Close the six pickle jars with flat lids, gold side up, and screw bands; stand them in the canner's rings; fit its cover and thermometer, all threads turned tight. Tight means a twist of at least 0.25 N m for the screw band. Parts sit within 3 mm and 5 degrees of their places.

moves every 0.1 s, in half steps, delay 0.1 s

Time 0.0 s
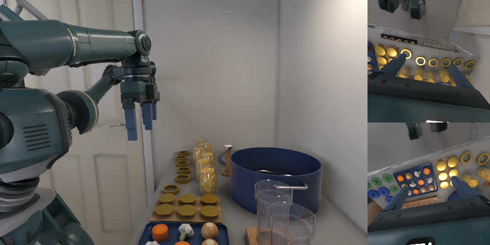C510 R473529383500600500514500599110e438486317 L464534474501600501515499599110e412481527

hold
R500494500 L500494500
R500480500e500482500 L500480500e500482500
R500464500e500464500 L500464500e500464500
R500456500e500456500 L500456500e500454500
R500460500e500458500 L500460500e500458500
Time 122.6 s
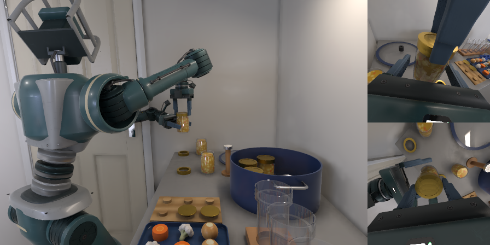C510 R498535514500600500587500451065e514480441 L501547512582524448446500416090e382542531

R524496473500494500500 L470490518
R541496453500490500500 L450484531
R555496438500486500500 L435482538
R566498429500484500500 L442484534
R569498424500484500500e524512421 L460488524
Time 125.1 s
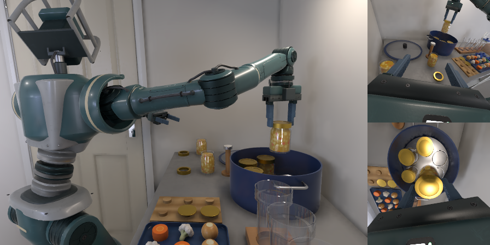C510 R583535420499600500598501522065e522501383 L486543522582524448446500416090e368541537

R549496449499488498500
R533496468499492498500
R517496485
hold
hold
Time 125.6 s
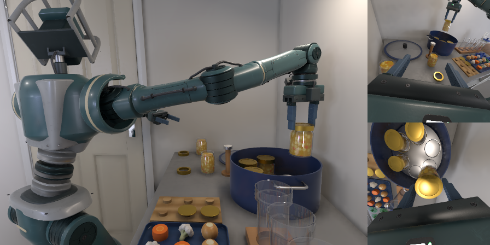C510 R591535412500600500596500528065e523499386 L486543522582524448446500416090e368541537

hold
hold
hold
R498496501
hold
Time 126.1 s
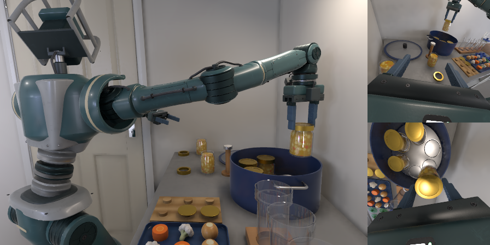C510 R591535412500600500596500528065e523499386 L486543522582524448446500416090e368541537

R498496501
hold
hold
R502514499
R504532499
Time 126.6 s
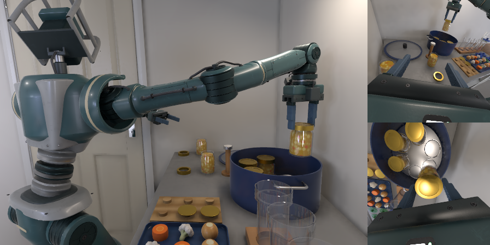C510 R591536412500600500596500528065e523499386 L486543522582524448446500416090e368541537

R504558499
R503574500
R502582499
R500580500
R498570501
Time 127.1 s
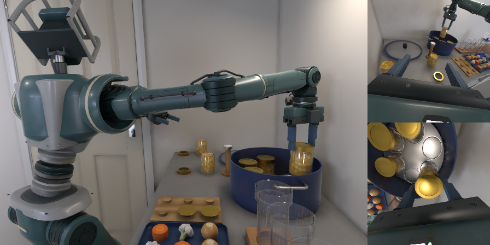C510 R592556412500600500596500528065e523505383 L486543522582524448446500416090e368541537

R498556501
R500540500
R500532500
R500532500e500498506
R499534498
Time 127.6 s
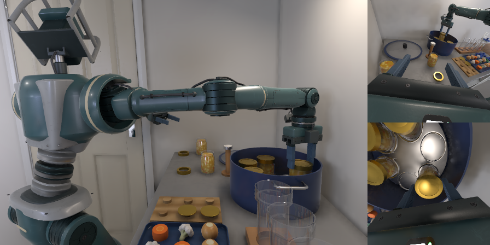C510 R592569412500600500596500528065e523507384 L486543522582524448446500416090e368541537

R500526500
R500520500
R500510500
hold
hold
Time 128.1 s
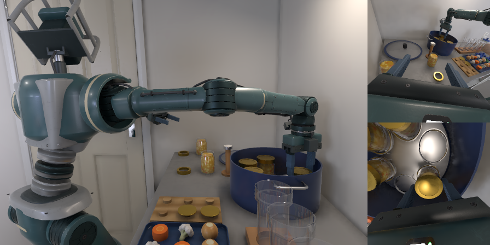C510 R592573412500600500596500528065e523507384 L486542522582524448446500416090e368541537

R499498498
R497494497
R497496497
R498500501500500500510
R498502501500498500508
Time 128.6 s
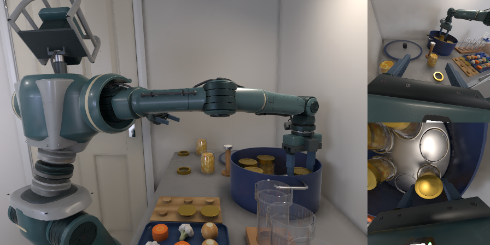C510 R591573412500600500596500528069e523507384 L486543522582524448446500416090e368541537

hold
R502502499500500500500
R500496500
R500478500
R498456504
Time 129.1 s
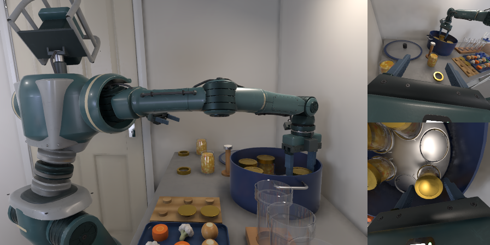C510 R591572412500600500596500529073e523507383 L486543522582524448446500416090e368541537

R483428515500494500500
R460416527500486500500
R430440548500476500500
R406476566500468500500
R393498575498464501500
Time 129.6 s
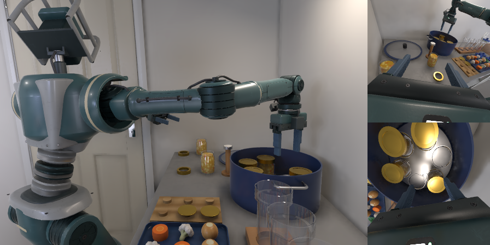C510 R578557422501600500590499544073e519509375 L486543522582524448446500416090e368541536

R390504578498462501500
R390508578498462501500
R390510578500464503500
R390512578501464502500
R390516578501462502500
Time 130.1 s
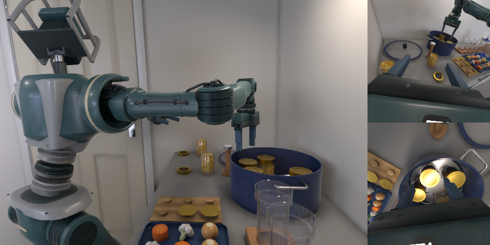C510 R550558442501600500570499571073e519509374 L486543522582524448446500416090e368541537

R390522578500462503500
R391526579500464503500e519472549 Le500500500
R393530575500464503500e521468561
R399528570501466502500e518464564
R418526556501474502500e515474559
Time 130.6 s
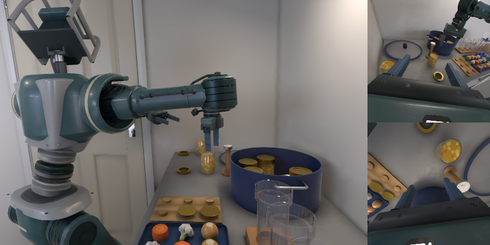C510 R522564462501600500543500590073e524502387 L486543522582524448446500416090e368541537

R445518537501482502500e510488545
R472510519500490503500e505494524
R490504506
hold
hold
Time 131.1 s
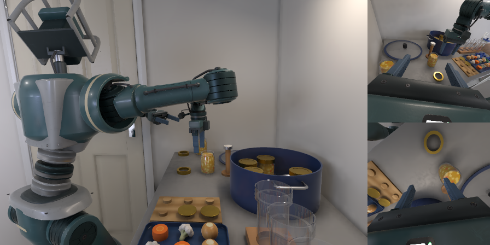C510 R514567467500600500535500594073e525500394 L486543522582524448446500416090e368541536

hold
hold
R502502499
hold
hold
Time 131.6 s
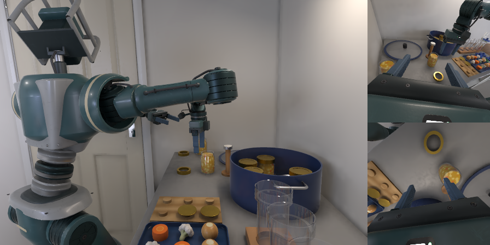C510 R514567467500600500535500594073e525501394 L486543522582524448446500416090e368541537

hold
B500500497
B500500487
B500500473
R502500499 B500500459
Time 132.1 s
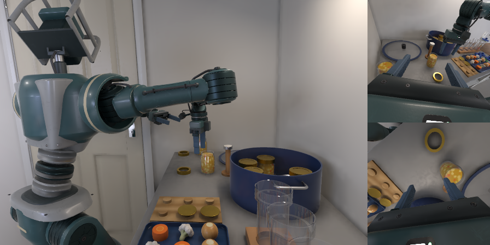C510 R516567462500600500539500592073e524501389 L489543518580524445443500418090e372541537

B500500447
B500500437
B500500430
B499500426
B499500424
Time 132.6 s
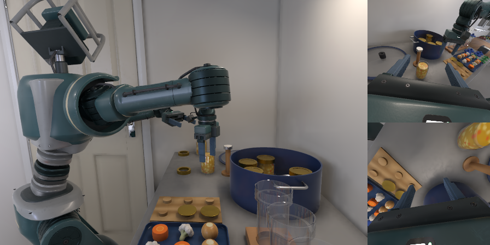C510 R521567433500600500559500581073e511501359 L508543493565524428425500433090e398541539

B500500426
B500500431
R501500502 B500500438
B500500448
B500500460
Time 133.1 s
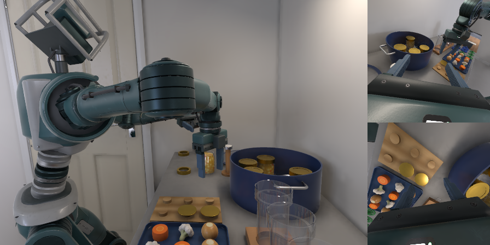C510 R518567402500600500577500564073e491501333 L521543463545524414411500453090e425541535

B500500473
B500500487
hold
hold
hold
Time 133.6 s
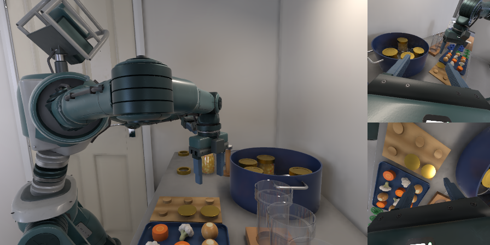C510 R517567396500600500580500560073e486501328 L522543457541524412409500458090e430541533

hold
R500518500
R500538500
R499560498
R499574498
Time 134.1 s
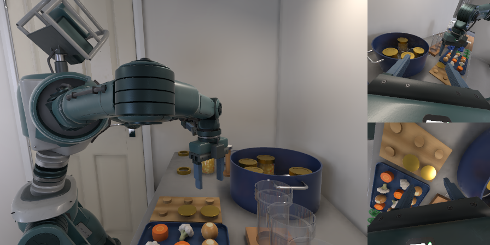C510 R516574396500600500580501560073e487502329 L522543457541524412409500458090e430541533

R497580500
R498578501
R500566500
R500548500
R500526500
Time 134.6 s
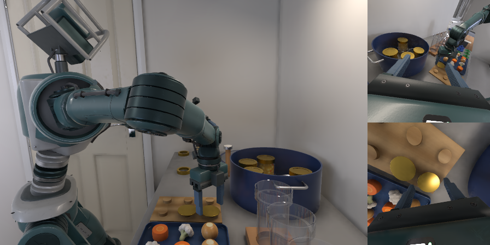C510 R516592395499600500580501560073e490506332 L522543457541524412409500458090e430541533

hold
hold
R500498500500500500476
hold
hold
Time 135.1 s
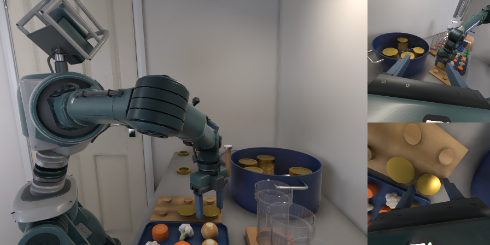C510 R516593396500600500580500560062e491507333 L522543457541524412409500458090e430541533

hold
hold
hold
R499500498500500500491
hold
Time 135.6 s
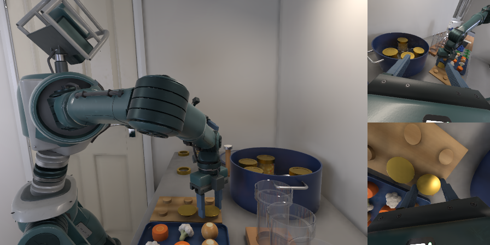C510 R516593395500600500580500560056e491507332 L522543457541524412409500458090e430541533

R500500500
hold
hold
hold
hold
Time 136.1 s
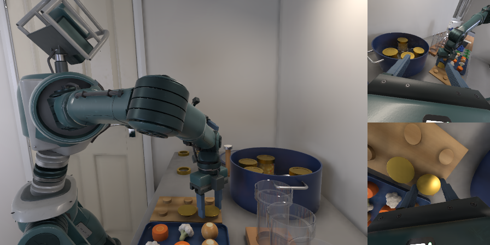C510 R516593395500600500580500560056e491507332 L522543457541524412409500458090e430541533

R500482500 L485502510511500506500
R500460506 L466504525523500511500
R504434526500496500500 L439506543543502518500
R509422550500490500500 L418510556556502528500
R516436582500484500500 L406512569565500531500
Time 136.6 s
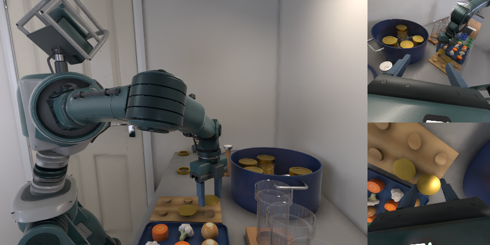C510 R517581401500600500578500563056e492503334 L511544465536553423409500458090e426526544

R519456603500482500500 L399512576570502534500
R521468615500480500500 L397510580573502535500
R521470615500480500500 L397508580573502535500
R521472615502480499500 L398506578570502534500
R521472615502480499500 L404502573565502531500
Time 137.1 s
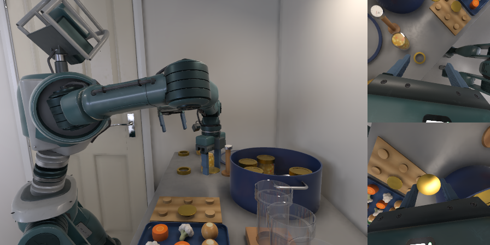C510 R523571430500600499566501575056e504498360 L484546486513595473409501458090e420502550

R521472615503478500500 L425498557551500525500
R522472613501478502500e511488610 L449498539534500518500
R522472613500480500500 L475500520518502511500
R522470613502480499500
R520472610502480499500
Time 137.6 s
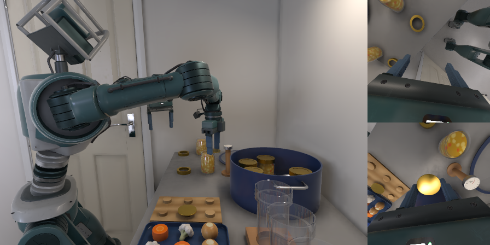C510 R529564460499600500550501587056e507497390 L473546495500600500409500458090e419496549

R519474603502482499500
R515480580502486499500
R511488552500490500500
R508494525
hold
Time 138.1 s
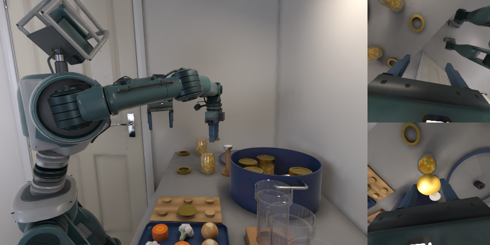C510 R532559479499600500539501592056e502499411 L473546495500600500409500458090e419496549

hold
hold
R501500504502482499500
R504500510502462499500
R503500513500452500500
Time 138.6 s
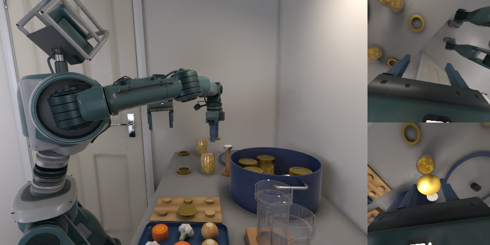C510 R533559480500600501527499596056e502499411 L473546495500600500409500458090e419496549

R502500511499456498500
R501500507499472498500
R500500503500490500500
hold
hold
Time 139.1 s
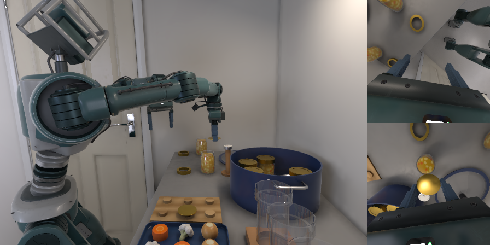C510 R533559482500600500506500600056e501500414 L473546495500600500409500458090e419496549

R492510499
R480522499
R470538499
R463548500
R470548499
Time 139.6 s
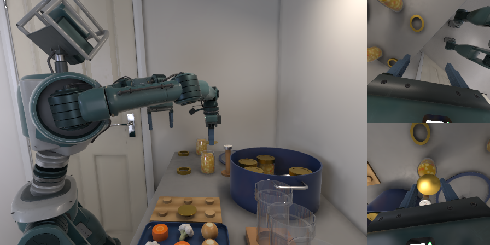C510 R527567482500600500506500600056e502502411 L473546495500600500409500458090e419496549

R486538499
R494528500
R497522500
R500512500
hold
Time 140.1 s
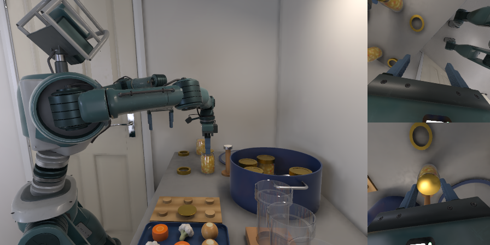C510 R525574481500600500506500600056e503506411 L473546495500600500409500458090e419496549

hold
R500500500500500500512
hold
hold
hold
